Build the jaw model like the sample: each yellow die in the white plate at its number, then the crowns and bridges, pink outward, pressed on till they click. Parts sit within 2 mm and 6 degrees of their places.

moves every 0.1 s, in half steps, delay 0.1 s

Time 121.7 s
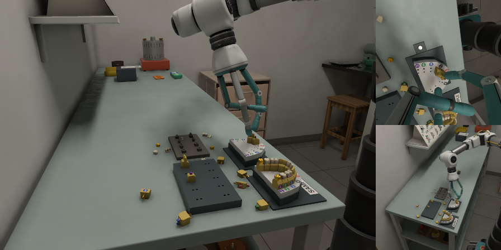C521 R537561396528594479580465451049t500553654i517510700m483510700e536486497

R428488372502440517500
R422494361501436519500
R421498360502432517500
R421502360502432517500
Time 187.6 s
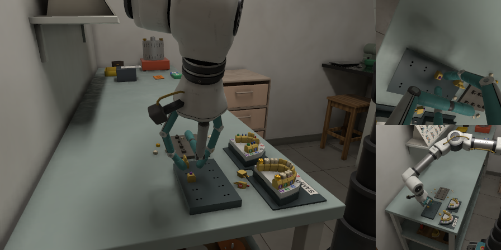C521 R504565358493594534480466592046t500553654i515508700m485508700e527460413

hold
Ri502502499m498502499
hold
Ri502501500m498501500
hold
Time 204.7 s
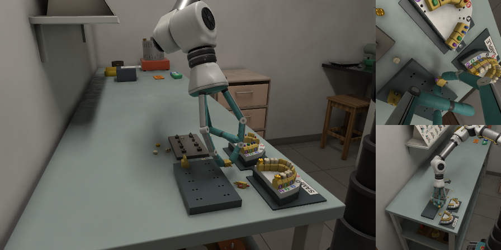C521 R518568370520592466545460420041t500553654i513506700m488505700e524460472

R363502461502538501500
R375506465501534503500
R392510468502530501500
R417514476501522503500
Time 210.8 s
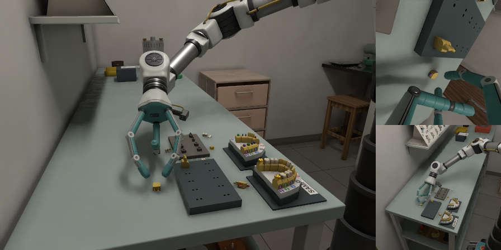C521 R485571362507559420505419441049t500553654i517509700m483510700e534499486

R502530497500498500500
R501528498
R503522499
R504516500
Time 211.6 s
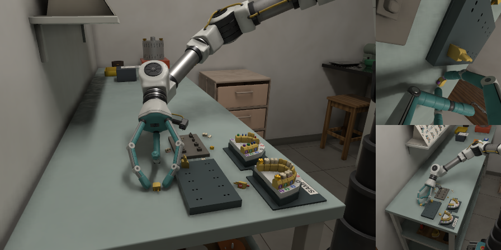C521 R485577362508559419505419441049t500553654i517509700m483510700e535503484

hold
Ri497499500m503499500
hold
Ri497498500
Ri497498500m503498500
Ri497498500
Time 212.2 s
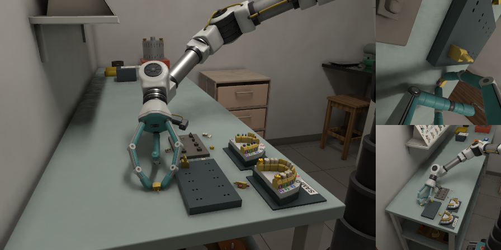C521 R485578362508559420505419441045t500553654i514508700m485509700e535503484

Ri497498500m503498500
Ri496498500m503498500
hold
Ri495497499m503499500
Ri494496498m504499500
Rm505499499
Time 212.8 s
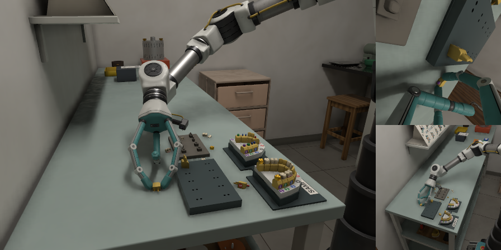C521 R485577362508559419505419441043t500553654i512507701m487507701e535503484

Rm506498498
Rm507498498
Ri496497499
hold
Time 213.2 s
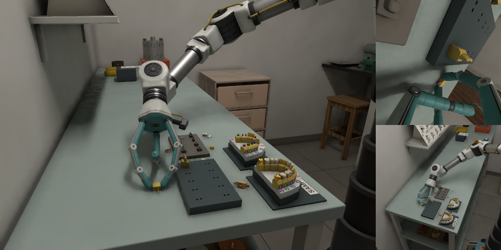C521 R485577362508559419505419442042t500553654i512507701m487507701e535503484

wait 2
R504498498
R504496498
R504492498
R504488498
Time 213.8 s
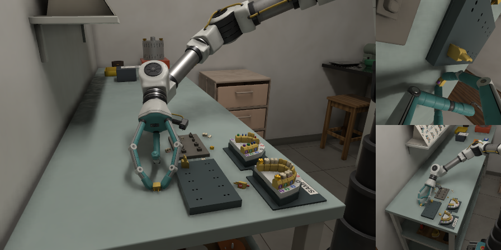C521 R485577362508559419505419441042t500553654i513507701m488507700e535503484

R503482499
R501478498m503498499
R501470498m504498498
R503466499i496499499m506498498
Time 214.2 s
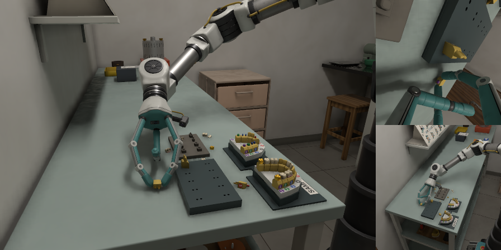C521 R485575362508559420505419441041t500553654i513505701m488506700e535501485

R503472499m507499498
Rm507500498
Ri496499499m508501498
hold
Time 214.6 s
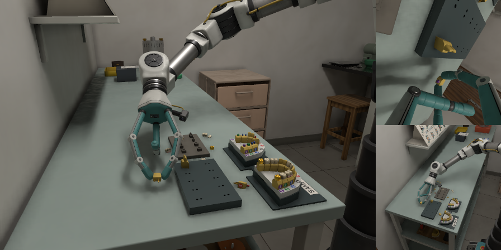C521 R486572362508559420505419441041t500553654i514504701m489506700e534499486

hold
R507480499507500504500
R512464502516496512500
R524450507534490522500e468380500
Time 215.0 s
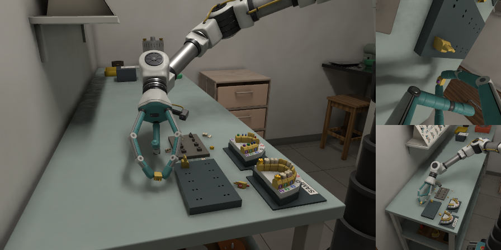C521 R486571362507560420506420440041t500553654i515504701m490507700e534498486

R537446512551484531500e456334480
R551446520569472541500e453306453
R562448528583462548500e460286420
R572454543588448548500e473296402
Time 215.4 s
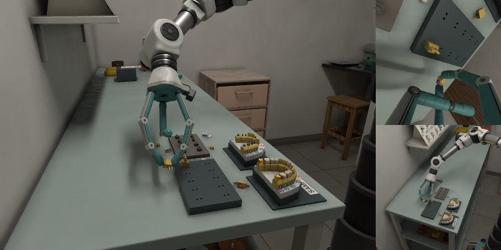C521 R491564365503579439525440424041t500553654i515504701m490508700e528477484

R579460555586438547500e486332400
R589468567575424543500e499376428
R600474575561414539500e509410459
R608482582546408540500e517430498
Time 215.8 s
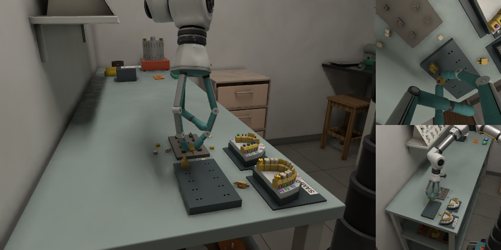C521 R503560375494597476561484422041t500553654i515504701m490508700e525449470

R614490583536408546500e519448515
R615496581537412556500e515446490
R611502572540418564500e505444438
R595506556542432568500e494454381
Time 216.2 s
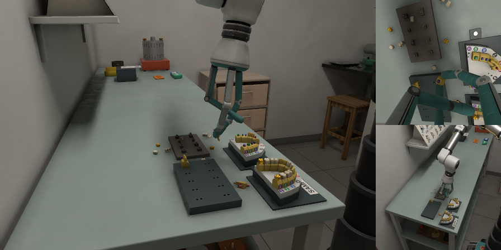C521 R519559390477597490590517459041t500553654i515504701m490508700e528439470

R576508541540448562500
R555510525535464552500e481518356
R539512516527476538500e480546394
R525508509518486524500e484546436
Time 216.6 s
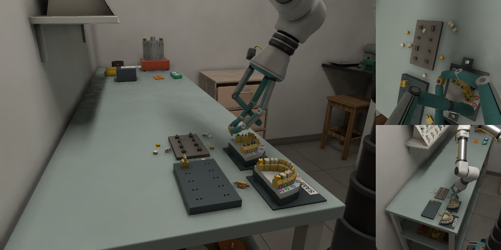C521 R528560397449586499586550492041t500553654i515504701m490508700e526435451

hold
hold
hold
hold
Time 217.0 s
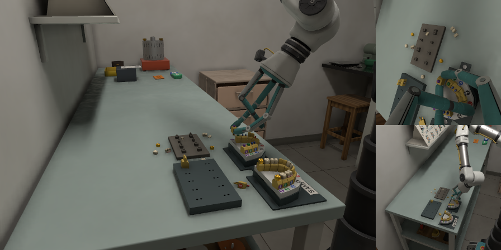C521 R530560399443582501582557498041t500553654i515504701m490508700e524440443

hold
R502500497497508501500
R502500497492516502500
R500500496489522503500e489534524
R499500497487524502500e487548539
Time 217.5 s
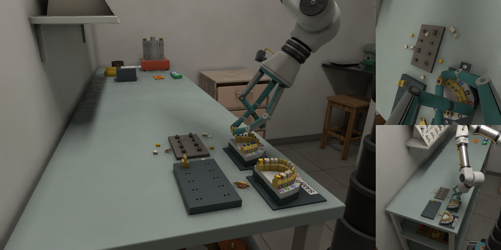C521 R530561398443582502582557495041t500553654i515504701m490508700e524441442

R498506499
R501510498495512501500
R504514498
R506514497
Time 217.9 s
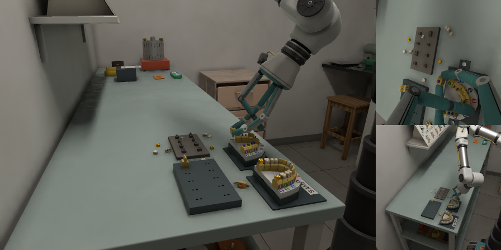C521 R529561399442582504580557484041t500553654i515504701m490508700e522448446

R505512499500500500500
R504510500
R503510499
R504510498
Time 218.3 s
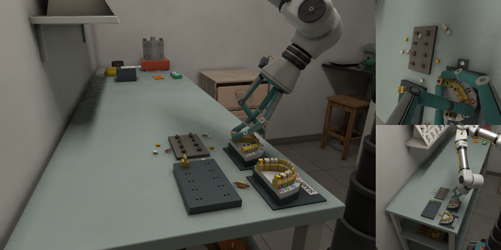C521 R530564398442581504580558483041t500553654i515504701m490508700e522450445

R504510498e496520511
R503508499e497522514
Re497520517
hold
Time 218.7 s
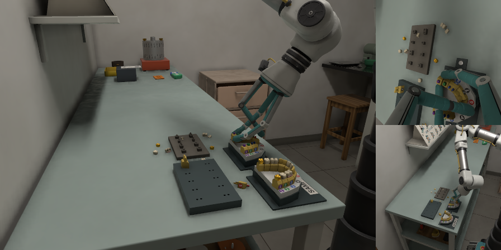C521 R530565398442582504580557483041t500553654i515504701m490508700e521453446

hold
R502498497
hold
hold
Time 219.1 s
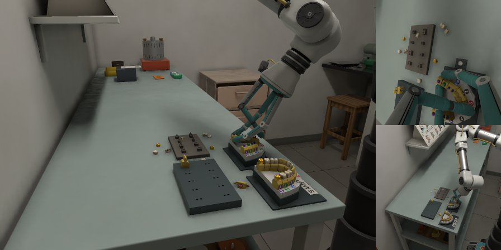C521 R530566399442582504580558483041t500553654i515504701m490508700e521454447

Ri503502499m498501499
Ri502501499
Ri503501499
Ri503502500m496502500
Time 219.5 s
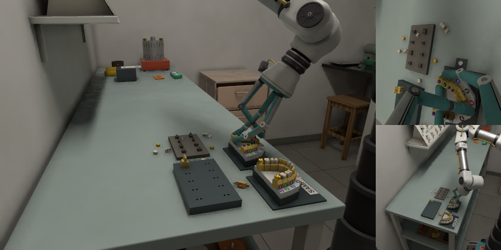C521 R530566398442582504580557483044t500553654i517505700m489508699e521454446

Ri502503500m495502501
Ri500503500
Ri499503499
Rm498500500
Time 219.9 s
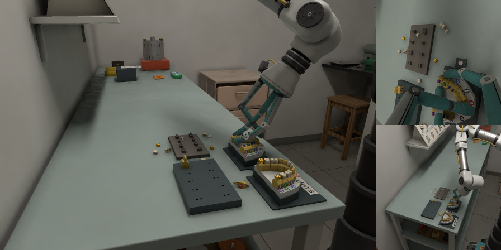C521 R530566398442582504580557483049t500553654i518509700m484510700e521454446

Ri499501500
hold
hold
R503494499i500501500
R503488499
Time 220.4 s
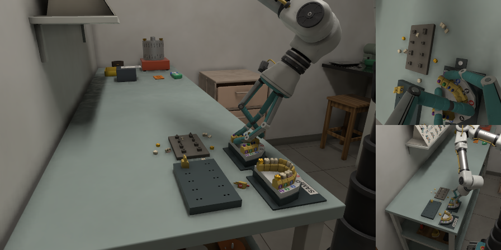C521 R530566398442582504580557483050t500553654i517509700m483510700e521454446

R503482499
R501476498
R503472499
R502468497503498499500
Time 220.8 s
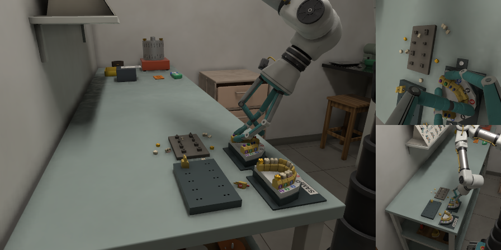C521 R530564398442581504580558483050t500553654i518510700m483510700e521453447

R502468488514482496500e508456498
R500470475527462490500
R501476462543438485500
R500482452553418480500
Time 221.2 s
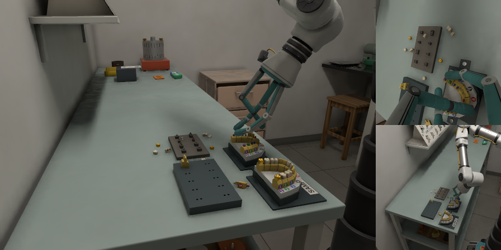C521 R530559397443582504582557492050t500553654i518510700m483510700e522448447

R499486444560404476500e523430460
R500490440562394476500e522434462
R501494438561390473500e521446459
R499496437559386474500e518460464
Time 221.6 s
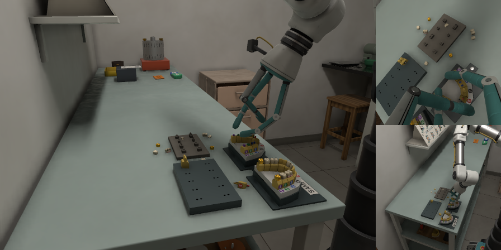C521 R530558390451587505579542544050t500553654i518510700m483510700e525437441

R499498437555384472500e514472471
R499500437553382472500
R499504437550382473500
R499506437546380471500
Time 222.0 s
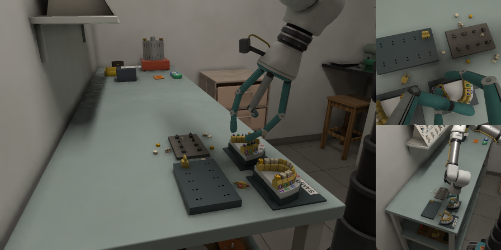C521 R530558381461592506541511590050t500553654i518510700m483510700e528432435

R499510437542378471500
R499512437539376472500
R498518439535376471500
R500522440532378472500e489546480
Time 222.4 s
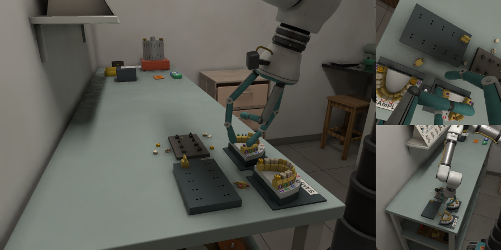C521 R531560371471595507479487597050t500553654i518510700m483510700e528434431

R499528444527388474500e489548480
R500532452523402476500
R500538463515426481500
R500538475510448487500
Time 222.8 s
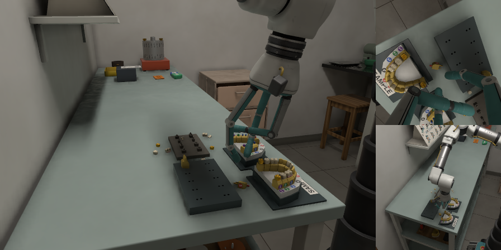C521 R531564363481598508426480565050t500553654i518510700m483510700e526441427

R501530487504468493500
hold
hold
hold
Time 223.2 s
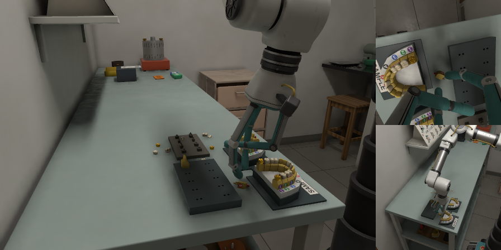C521 R531569360485598508413483545050t500553654i518510700m483510700e525447425

hold
hold
Ri498499500m502499500
hold
hold
Rm501499500
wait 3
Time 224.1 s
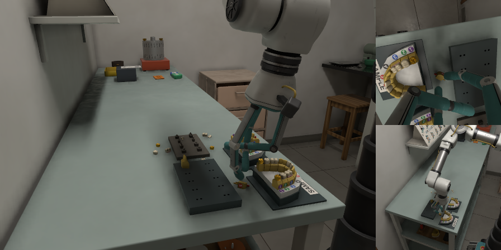C521 R531569360485599508412483544047t500553654i516509700m485509700e525447425

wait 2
R502510497
R502522497
R502530497
R502528497
R503522499
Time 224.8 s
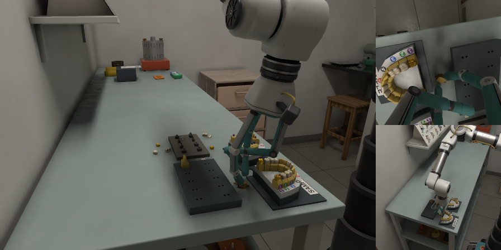C521 R531573360485599508412483545047t500553654i516509700m485509700e525449425

R503516499
R503510499
hold
R501502498
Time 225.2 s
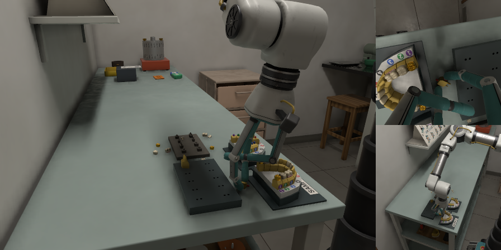C521 R531575360485599508412483544047t500553654i516509700m485509700e524451424

hold
R503500499500502500500
hold
R503498499
hold
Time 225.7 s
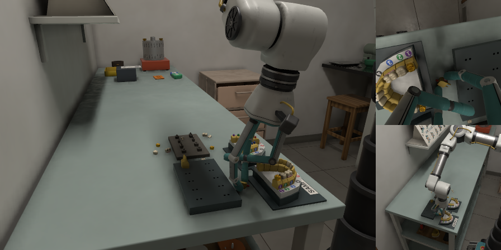C521 R531576360485599508412483545047t500553654i516509700m485509700e524452424

Ri497498500m503498500
hold
Ri497498500
Ri496498500m503498500
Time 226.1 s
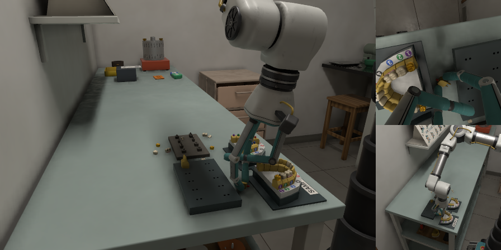C521 R531576360485599508412483545043t500553654i513507700m487507700e524452424

Rm503499500
Ri496498499
Ri495498499m504500500
Ri494498498m505500499
Ri493498498m506501499
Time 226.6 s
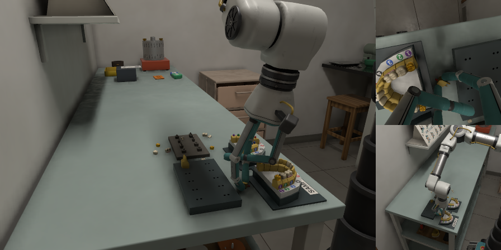C521 R531575360485599508412483545042t500553654i512506700m487507700e524451424

Ri493499498m507500498
Rm508500498
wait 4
R501498498
R501494498
R501492498
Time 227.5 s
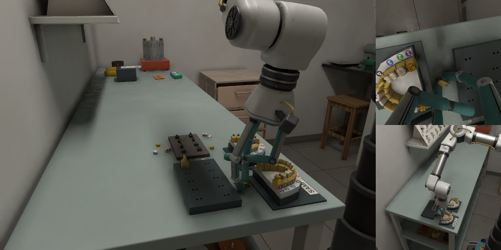C521 R531575360485599508412483545041t500553654i512506700m488507700e524451424

R503488499
R503484499
R503480499
R501472498
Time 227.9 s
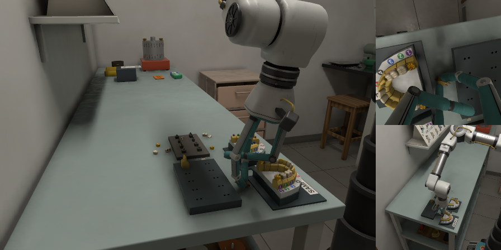C521 R531574360485599508412483545040t500553654i511506700m490508700e524451424

R504468498
R504474498
hold
hold
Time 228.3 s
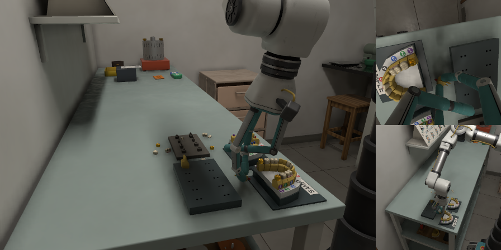C521 R531570360485599508412483545040t500553654i511506700m490508700e525448425

hold
hold
R492484502502502501500
R480472507501506498500
R455462518503516495500
